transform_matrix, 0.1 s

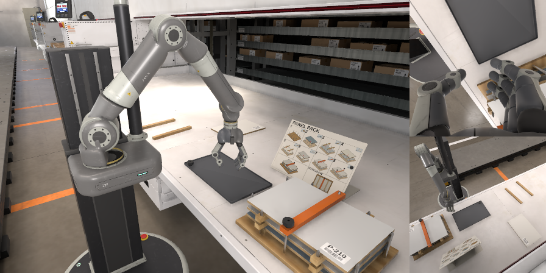R 102 515 748, 0 -1 -100, 48 87 -1, 51, tips 0 -38 176, 30 35 178, 0 36 178, -30 35 178. Base. Camera 958 -152 1342, -78 49 -39, 54 84 -1
matrix: -0.875 0.484 0.000 0.102 0.484 0.875 -0.006 0.515 -0.003 -0.006 -1.000 0.748; gripper: 0.051; thumb: 0.000 -0.038 0.176; index: 0.030 0.035 0.178; middle: 0.000 0.036 0.178; ring: -0.030 0.035 0.178
base: 0.000 0.000 0.000

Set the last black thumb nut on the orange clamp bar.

matrix: -0.874 0.487 -0.002 0.103 0.487 0.874 -0.006 0.515 -0.001 -0.006 -1.000 0.748; gripper: 0.050; index: 0.030 0.034 0.178
base: -0.004 0.000 0.000
